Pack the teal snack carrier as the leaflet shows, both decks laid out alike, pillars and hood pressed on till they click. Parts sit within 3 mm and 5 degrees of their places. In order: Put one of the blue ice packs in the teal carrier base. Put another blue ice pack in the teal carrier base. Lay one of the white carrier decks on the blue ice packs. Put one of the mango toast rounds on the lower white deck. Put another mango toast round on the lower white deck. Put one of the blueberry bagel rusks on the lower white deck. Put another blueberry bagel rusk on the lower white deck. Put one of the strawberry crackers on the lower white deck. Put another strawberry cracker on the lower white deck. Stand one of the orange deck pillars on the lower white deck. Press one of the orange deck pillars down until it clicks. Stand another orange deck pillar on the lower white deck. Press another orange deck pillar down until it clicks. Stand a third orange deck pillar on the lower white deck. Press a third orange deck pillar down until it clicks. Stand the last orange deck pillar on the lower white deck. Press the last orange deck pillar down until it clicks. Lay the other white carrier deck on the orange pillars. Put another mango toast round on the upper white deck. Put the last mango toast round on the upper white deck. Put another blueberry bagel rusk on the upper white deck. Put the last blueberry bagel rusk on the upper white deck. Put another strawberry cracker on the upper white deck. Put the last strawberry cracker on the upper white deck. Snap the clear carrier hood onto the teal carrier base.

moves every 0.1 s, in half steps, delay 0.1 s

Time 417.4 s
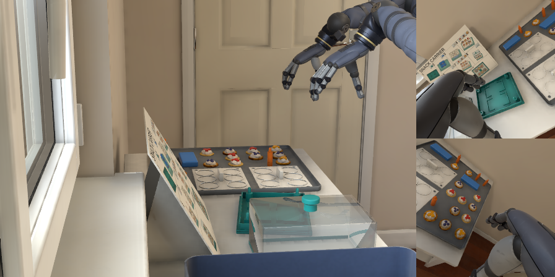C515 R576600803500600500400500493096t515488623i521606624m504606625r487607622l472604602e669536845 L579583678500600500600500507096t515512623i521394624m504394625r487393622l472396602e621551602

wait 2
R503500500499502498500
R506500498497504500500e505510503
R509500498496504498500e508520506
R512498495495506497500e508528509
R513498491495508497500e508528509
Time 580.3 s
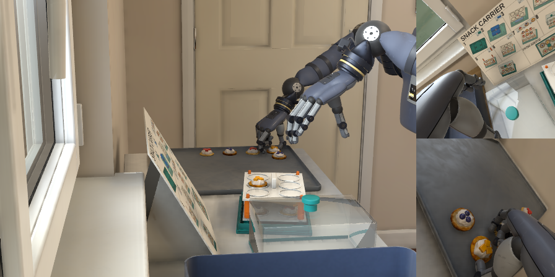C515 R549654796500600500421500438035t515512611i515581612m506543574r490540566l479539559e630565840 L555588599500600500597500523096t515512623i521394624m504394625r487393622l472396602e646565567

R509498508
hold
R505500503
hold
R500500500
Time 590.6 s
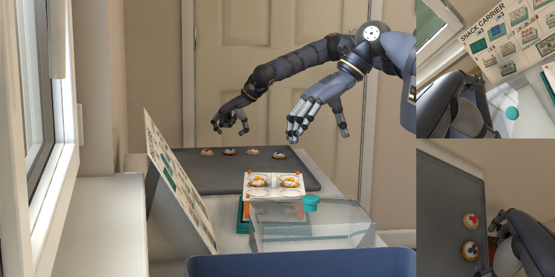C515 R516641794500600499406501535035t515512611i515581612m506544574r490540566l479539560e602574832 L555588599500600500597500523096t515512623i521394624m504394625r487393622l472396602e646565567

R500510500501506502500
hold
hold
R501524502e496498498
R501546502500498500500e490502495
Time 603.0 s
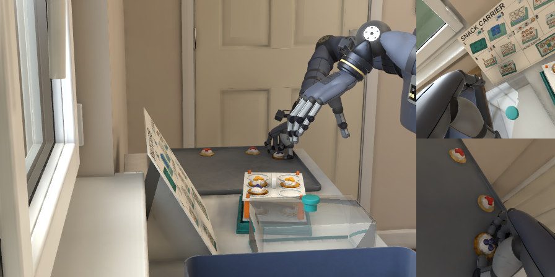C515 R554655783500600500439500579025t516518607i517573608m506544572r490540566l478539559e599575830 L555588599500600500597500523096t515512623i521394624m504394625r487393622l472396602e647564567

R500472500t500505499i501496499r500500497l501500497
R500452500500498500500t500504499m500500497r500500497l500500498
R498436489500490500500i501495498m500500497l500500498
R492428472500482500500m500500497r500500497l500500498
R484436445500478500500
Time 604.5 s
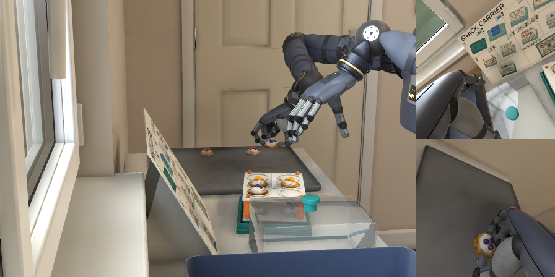C515 R544632728500600500407500536025t517519607i517573608m506545564r490542558l479542552e565570797 L555588599500600500597500523096t515512623i521394624m504394625r487393622l472396602e647564567

R502494395498474501500e461496415
R505494395500474500500e467494415
R508494396500474500500e472496416
R510494396498474501500e481500416
R510494396498474501500e483498417
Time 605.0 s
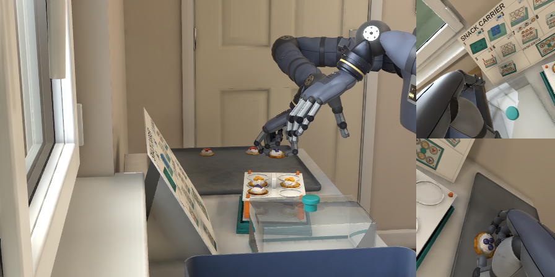C515 R545631699500600500401500511025t517519607i517573608m506545564r490542558l479542552e556569773 L555588599500600500597500523096t515512623i521394624m504394625r487393622l472396602e647564567

R513494396499474498500
R516494399499474498500
R513496417498478501500
R510496438498484501500
R505496469498492501500
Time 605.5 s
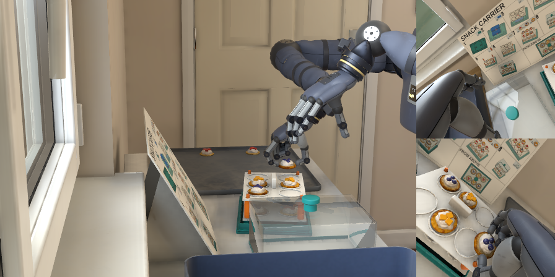C515 R549630673500600500401500489025t517519607i517573608m506545564r490542558l479542552e555570753 L555588598500600500597500523096t515512623i521394624m504394625r487393622l472396602e647564567

R501498492
Re500496500
hold
hold
hold
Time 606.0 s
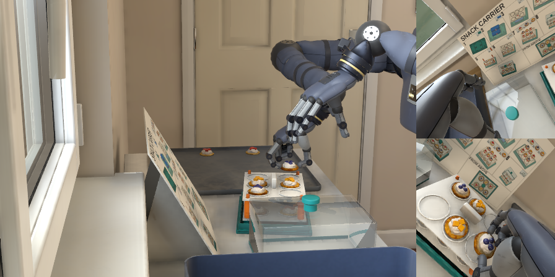C515 R549629671500600500401500487025t517519607i517573608m506545564r490542558l479542552e555569753 L555588599500600500597500523096t515512623i521394624m504394625r487393622l472396602e647564567

hold
R501500502
hold
R501500502
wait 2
R500514500
R498526501
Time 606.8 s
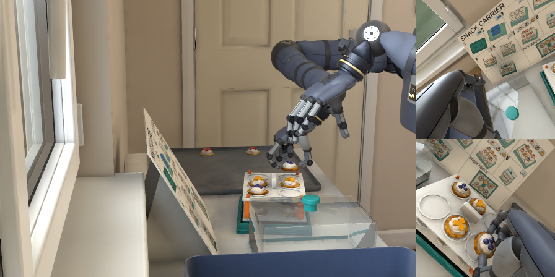C515 R550629671500600500401500487025t517519607i517573608m506545564r490542558l479542552e555570753 L555588599500600500597500523096t515512623i521394624m504394625r487393622l472396602e647564567

R498526501
R498520501t499503499i500497499r500501499
R503512500t500501500i500499500r500501500
R502506499t500499500i500501500r500499500
R500502500t499498500i500502500r500499500
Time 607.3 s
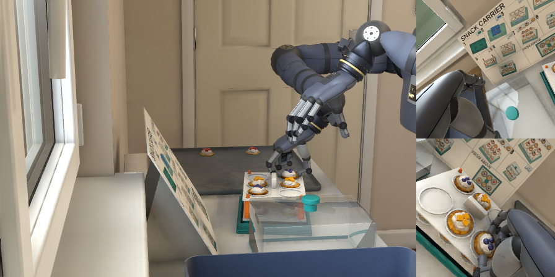C515 R550635671500600500401500487025t516519607i516574608m506545564r490542558l479542552e555573753 L555588599500600500597500523096t515512623i521394624m504394625r487393622l472396602e647564567

Rt499496502i500504500
Rt500496502
Rt500497502
Rt500497502
hold
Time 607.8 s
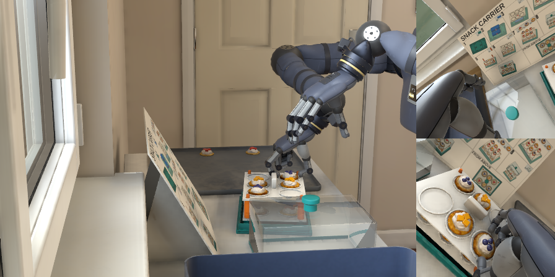C515 R549635671500600500401500487030t516516608i517578608m506545564r490541558l479542552e555573753 L555588599500600500597500523096t515512623i521394624m504394625r487393622l472396602e647564567

R501498502t498493506i499504505m500500502r500500502l500499501
R501476502t499492506m500499505e498478504
R498458510t498492505m500499507r500501504l501497503
R481464543t500500499m500500506r500500504l501497503
R467482578500502500500t501503497m500500504l500499505
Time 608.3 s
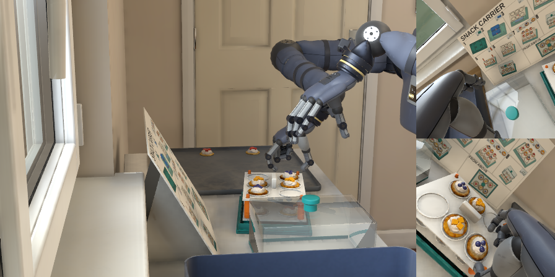C515 R549629673500600500401500486039t514508614i516582613m506543570r490541561l479539555e555569754 L555588598500600500597500523096t515512623i521394624m504394625r487393622l472396602e647565567

R460494598m500500503e508492601
R457498600500502500500r499500502e515490603 Le500502500
R457502600502504499500l500500501e522494599
R459504599r500500502e530498596
R459502599500502500500e537498598
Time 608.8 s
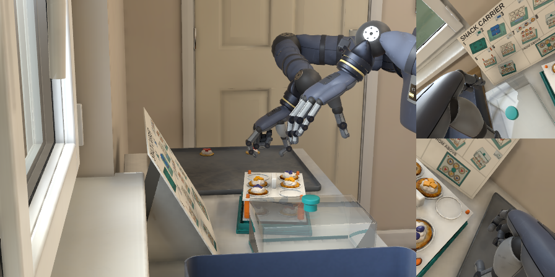C515 R536628702500600500401500489035t515512611i516582613m506543574r490541565l478539559e560567785 L555588598500600500597500523096t515512623i521394624m504394625r487393622l472396602e647564567

R460504601500504500500r500499501l501500501e542498591
R458504602r500499501
R459504599500502500500
R457502598500504500500
R459502599
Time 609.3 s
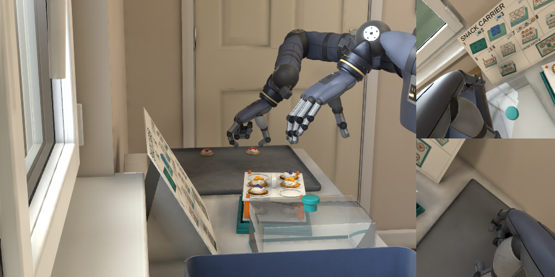C515 R526629726500600499400500491035t515512611i516582613m506543574r490540566l479539560e570567805 L555588599500600500597500523096t515512623i521394624m504394625r487393622l472396602e647565567

R458502602501502502500e552498558
R458504602501504502500e549496548
R459504599500504500500e545498540
R459502599
R459500599500502500500
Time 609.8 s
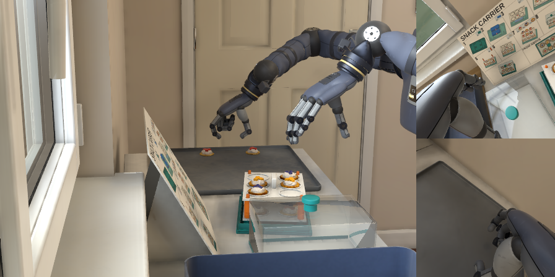C515 R512630757500600500400500494035t515512611i516582613m506543574r490540566l479539560e586568822 L555588599500600500597500523096t515512623i521394624m504394625r487393622l472396602e646565567

R459504599500504500500
R459506599501504502500
R459510599
R460524595500502500500e513502509
R464538587500504500500e501502502
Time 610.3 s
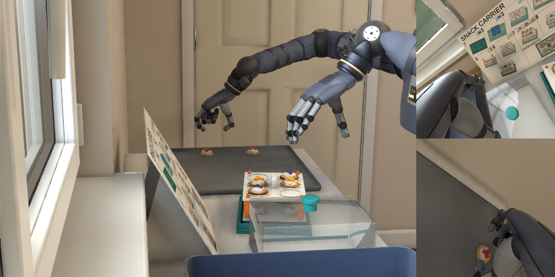C515 R502632781500600500400500496035t515512611i516582613m506543574r490540566l479539560e592569826 L555588599500600500597500523096t515512623i521394624m504394625r487393622l472396602e646565567

R474548559
R488552529
R497532508501502502500
hold
R502498499
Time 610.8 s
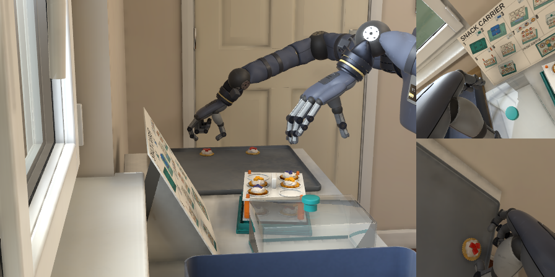C515 R497643792500600500400500499035t515512611i516582613m506543574r490540566l479539560e591571826 L555588599500600500597500523096t515512623i521394624m504394625r487393622l472396602e647565567

hold
R500504500
R499524498
R500544497
R500546500
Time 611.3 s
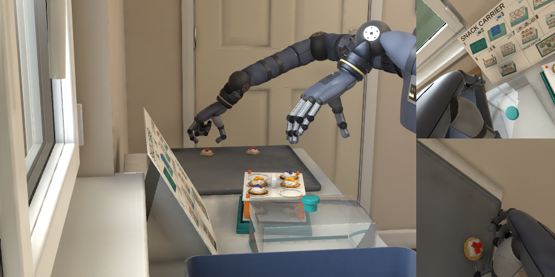C515 R497648792500600500400500499035t515512611i516582613m506543574r490540566l479539560e590572825 L555588599500600500597500523096t515512623i521394624m504394625r487393622l472396602e647565567

R500538500
R500528500
R500522500t501504496i501496495
R500516500t501505495i501495495
R502512499i500496496
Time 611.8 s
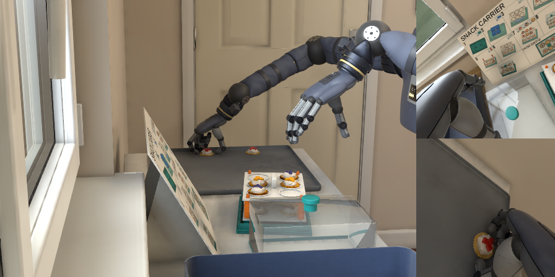C515 R497655792500600500400500499030t516515608i516578609m506543574r490540566l479539560e588575824 L555588599500600500597500523096t515512623i521394624m504394625r487393622l472396602e647565567

Rt501504498i500496499
R501504502t500505500i500495500
Ri501495500
Rt500502500i500498500
Rt500501499i500498499r500500499l500501499
R501500502t500503499i500496499m500500497r500500497l500500497
R501490502
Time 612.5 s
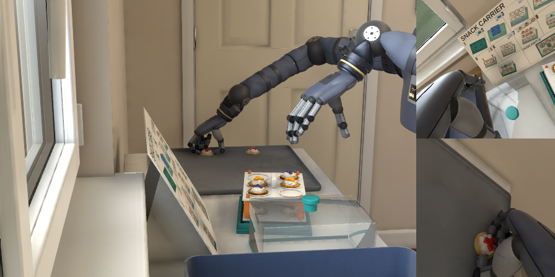C515 R497655792500600500400500499024t516519607i516574608m506543573r490540566l479539559e588575824 L555588599500600500597500523096t515512623i521394624m504394625r487393622l472396602e647565567

R500470500t500504499m500500497r500500497l501500497
R500450497m500500497r500500497l501501497
R503430492498494501500e513474512
R506416482500488500500i501495498m500500497r500500497l500500498
R512418458500486500500
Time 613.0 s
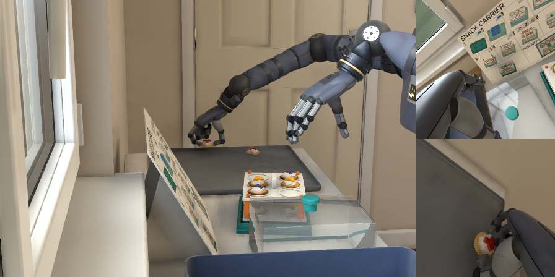C515 R497646791500600500400500497024t516519607i516574608m506544569r490540561l479540555e590572825 L555588599500600500597500523096t515512623i521394624m504394625r487393622l472396602e647565567

R518432429499486498500m500500497r500501498l500501498
R524454411499486498500
R524472400500486500500
R526486396500484500500m500501499r499501499l500501499
R528494394500484500500e468490475
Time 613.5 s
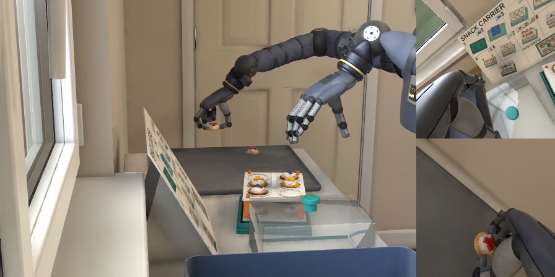C515 R503629769499600500402499482024t516519607i517574608m506544565r490541559l479541553e588568824 L555588599500600500597500523096t515512623i521394624m504394625r487393622l472396602e647565567

R528496394499486498500
R528494394499486498500
R529496396500484500500
R528494394500484500500
R528494394499484498500e453492448
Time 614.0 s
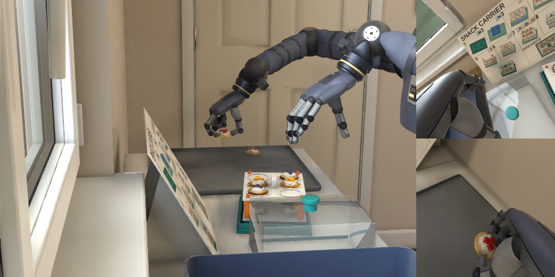C515 R511628740500600500405500468024t516519607i517574608m506545564r490541558l478541552e577567814 L555588599500600500597500523096t515512623i521394624m504394625r487393622l472396602e646565567

R526494396500486500500e454492447
R527494397500486500500e456492443
R529496396500484500500e456496437
R528494394500484500500e458498433
R528494394498486501500e460498426
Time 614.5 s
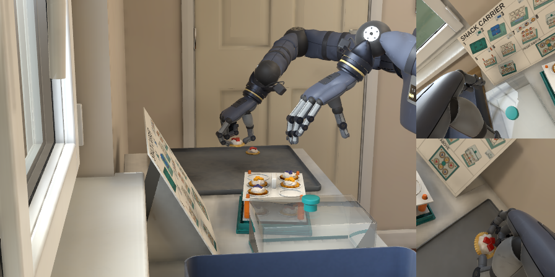C515 R519626711500600500411500455024t516519607i517573608m506545564r490541558l478541552e565565797 L555587599500600500597500523096t515512623i521394624m504394625r487393622l472396602e647564567

R529496396498486501500e465494422
R529496396500484500500
R527498397500484500500
R524504400499486498500
R521518421499488498500
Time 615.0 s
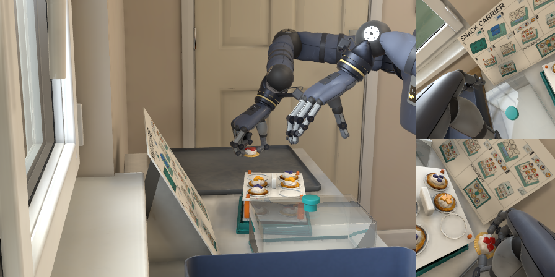C515 R526625685500600500417500444024t516519607i517573608m506545564r490541558l478541552e558565779 L555588599500600500597500523096t515512623i521394624m504394625r487393622l472396602e646565567

R515524447498490501500
R508516475
hold
hold
hold
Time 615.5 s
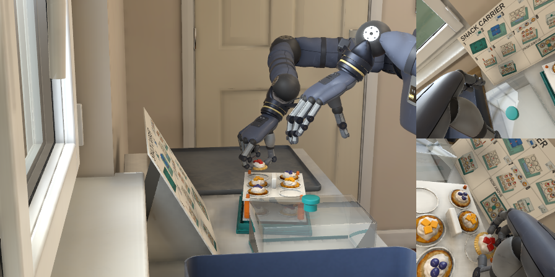C515 R530629672500600500421500438024t516519607i517573608m506545564r490541558l478541552e556568768 L555588599500600500597500523096t515512623i521394624m504394625r487393622l472396602e646565567

R501514502e499502496
R501526502e499506496
R500528500
R500522500t500503499i500497499
R500512500t500501500i500499500
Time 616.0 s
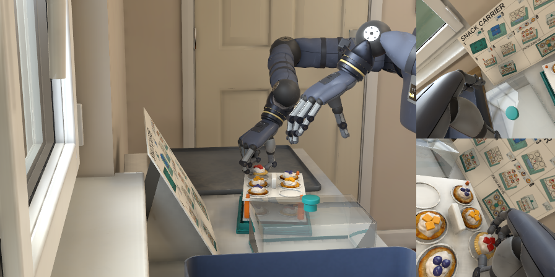C515 R530634673500600500421500438024t516519607i517573608m506545564r490541558l478541552e556569768 L555588599500600500597500523096t515512623i521394624m504394625r487393622l472396602e647565567

R500506500t500499500i500501500
Rt499498500i500502500
Rt499496502i500504500
hold
Rt500497502
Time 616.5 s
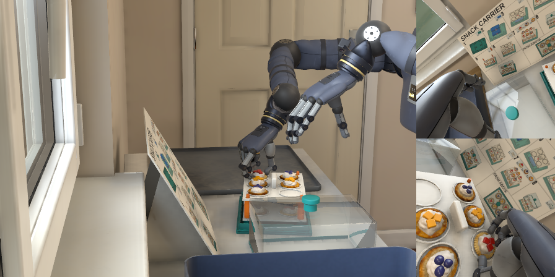C515 R530635672500600499421499438028t516517607i516576608m506545564r490541558l478541552e556570767 L555588599500600500597500523096t515512623i521394624m504394625r487393622l472396602e647565567

hold
R501502502t500497501
R501498502t498493506i499504505m500500502r500500502l500499501
R501476502t499492506m500499505l500500503
R501456507t498492505m500499507r501497504l500500503
R502446536500504500500t501500499m500500506r501498504l500499503
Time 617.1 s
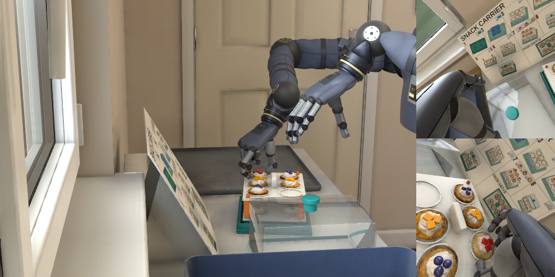C515 R530632673500600500421500438037t514510614i515582612m506544568r490541560l478541554e556568768 L555588599500600500597500523096t515512623i521394624m504394625r487393622l472396602e647565567

R503452568500508500500m500500504l500499503
R503468592500508500500t501503498m500500503r500500502e522476584
R505488604502508499500r499501503l501499503e529484589
R505498607502510499500e537494595
R505502607500510500500e544502594
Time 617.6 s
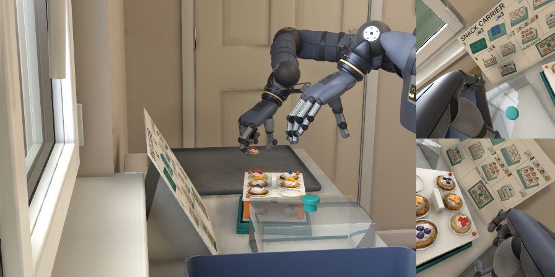C515 R531623691500600500418500443036t515512612i515582613m506544574r490539564l478540558e560563786 L555588599500600500597500523096t515512623i521394624m504394625r487393622l472396602e647565567

R505504607502508499500e550506592
R505504607502508499500e556504586
R505504607502508499500e562502581
R505504607500508500500
R505504607500510500500
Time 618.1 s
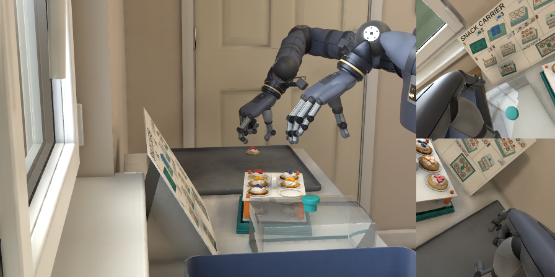C515 R532624724500600500413500451036t515512612i515582613m506544574r490540566l479539559e579565815 L555588599500600500597500523096t515512623i521394624m504394625r487393622l472396602e647565567

R505504607502510499500
R505502607502508499500
R505502607502508499500
R505504604500510500500
R504504605500510500500
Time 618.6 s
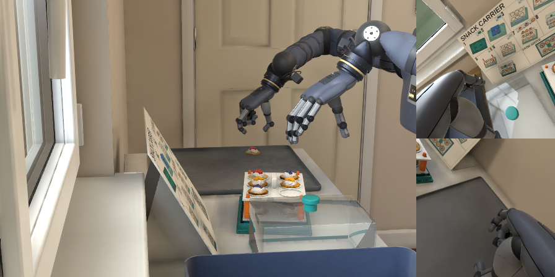C515 R533625753500600500409500459036t515512612i515582613m506544574r490540566l479539559e602568832 L555588599500600500597500523096t515512623i521394624m504394625r487393622l472396602e647565567

R505504607502508499500
R505504607502508499500
R505512604500510500500
R505522601500510500500
R505544591500508500500
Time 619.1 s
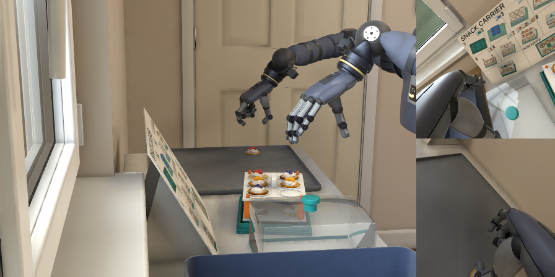C515 R534627782500600500406500467036t515512612i515582613m506544574r490540566l479539559e622570839 L555588599500600500597500523096t515512623i521394624m504394625r487393622l472396602e647565567

R502562575500508500500e531508502
R501566547502508499500
R501556520
R501534504501502502500
hold
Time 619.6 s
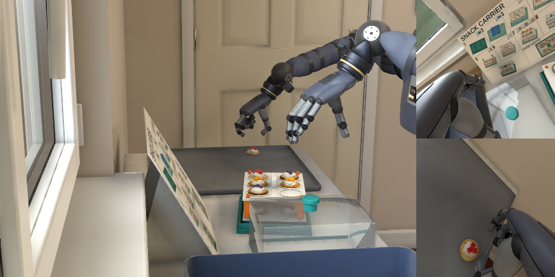C515 R534642796501600500404501472036t515512612i515582613m506544574r490540566l479539559e625571839 L555588599500600500597500523096t515512623i521394624m504394625r487393622l472396602e646565567

hold
hold
hold
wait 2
R500498497
hold
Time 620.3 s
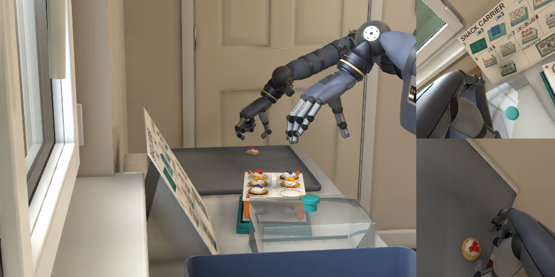C515 R534643796500600500404500473036t515512612i515582613m506544574r490540566l479539559e625571839 L555588599500600500597500523096t515512623i521394624m504394625r487393622l472396602e646565567

hold
hold
R500524500
R500548497499502498500
R502550499
R500538500
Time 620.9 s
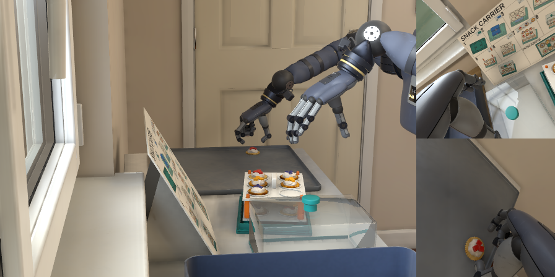C515 R534649795501600500404501474036t515512612i515582613m506544574r490540566l479539559e622571839 L555588599500600500597500523096t515512623i521394624m504394625r487393622l472396602e646565567

R500528500
R500522500t501504495i501496495
R501516502t501505495i501495495
R503514500i501496496
R500508500t501505498i500496499
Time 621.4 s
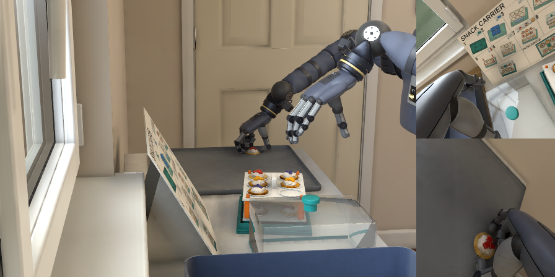C515 R534655796500600500403500474029t516516607i516577608m506544574r490540566l479539559e619572838 L555588599500600500597500523096t515512623i521394624m504394625r487393622l472396602e646565567

Rt501505499i500495500
Rt501505500
Rt500499500i501495500
Rt499501500i500499500
R501498502t500503499i501497499m500500497r500500497l500500498
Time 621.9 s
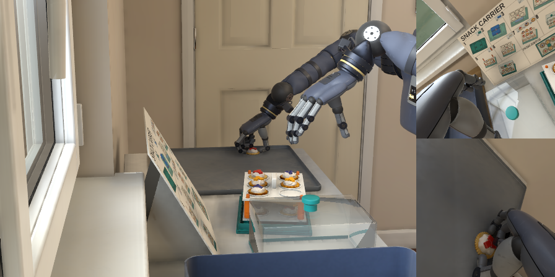C515 R534656795500600500404500474024t517519606i516574607m506544574r490540566l479539559e619572838 L555588599500600500597500523096t515512623i521394624m504394625r487393622l472396602e646565567

R501490502l501500497
R500470500t500504499i500496499m500500497r500500497
R500448497m500500497r500500497l501501498
R502426490500496500500m500500497l500500498
R502414477500494500500m500500497r500500497l500500498
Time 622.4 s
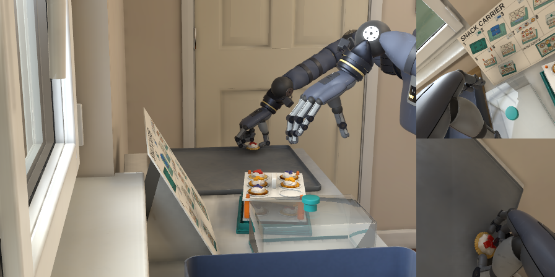C515 R534647795501600500404501473024t516520606i516574607m506544570r490540562l479540556e623571839 L555588599500600500597500523096t515512623i521394624m504394625r487393622l472396602e646565567

R502418451500494500500m500500497r500501497l500500498
R506434421500492500500
R506458403500492500500m500501497l500501498
R508478393500492500500
R507490388500492500500r500501499l500501499e428492481
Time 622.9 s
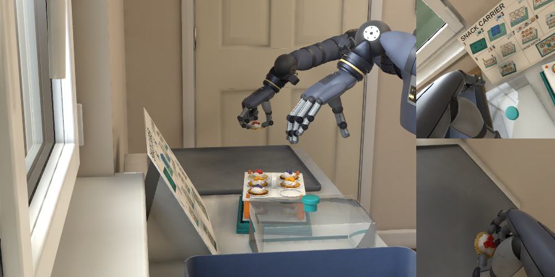C515 R536631779500600500405500467024t516520606i516574607m506544566r490541559l478540553e620570838 L555588599500600500597500523096t515512623i521394624m504394625r487393622l472396602e646565567

R508494387499492498500e417486474 Le504492502
R508496387499492498500e412486465 Le503496500
R508494387500492500500e408488455
R508496387500492500500e405488445
R508496387500492500500
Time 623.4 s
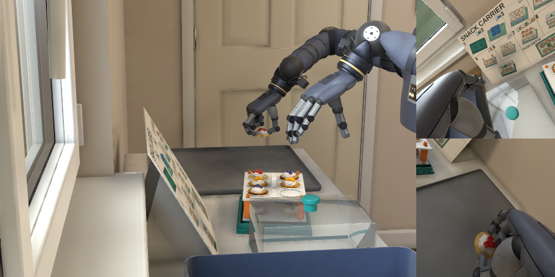C515 R539629745501600500408501460024t516520606i516574607m506545564r490541558l478541552e592567826 L555588599500600500597500523096t515512623i521394624m504394625r487393622l472396602e647565567

R510496389498492501500
R510496389498492501500
R507494388500492500500e419492412
R508494387500494500500e424490402
R508494387500492500500e433492402
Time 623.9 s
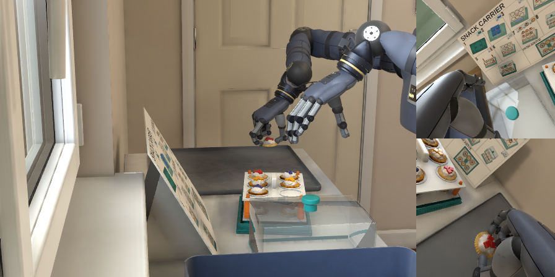C515 R541628718500600500411500454024t516520606i516574607m506545564r490541558l478541552e573566809 L555588599500600500597500523096t515512623i521394624m504394625r487393622l472396602e647565567

R510496389497492500500e445496400
R510496389498492501500
R510494389500492500500
R508494387500492500500
R508496390498492501500e478500392
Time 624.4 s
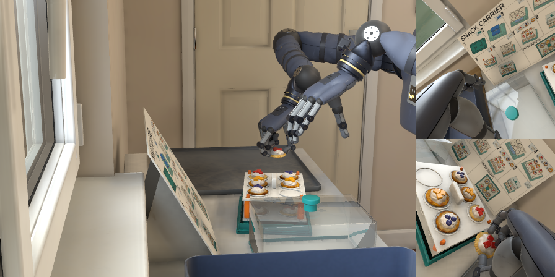C515 R544626684501600500415501447024t516520606i516574607m506545564r490541558l478541552e557565774 L555588599500600500597500523096t515512623i521394624m504394625r487393622l472396602e646565567

R510496389498492501500e487494393
R510496389498492501500
R508500390498492501500
R506504394500494500500
R508518417500494500500e510514420
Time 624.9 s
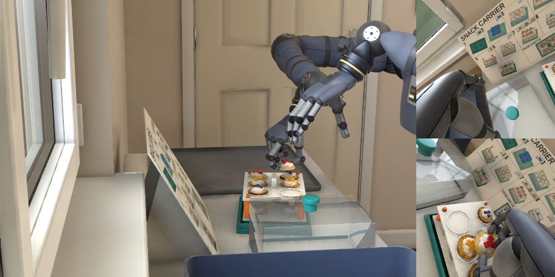C515 R546625656500600500419500441024t516520606i516574607m506545564r490541558l478541552e555565750 L555588598500600500597500523096t515512623i521394624m504394625r487393622l472396602e646565567

R504524444e510514444
R501518473
R500508494497498500500
hold
R500498503498500501500
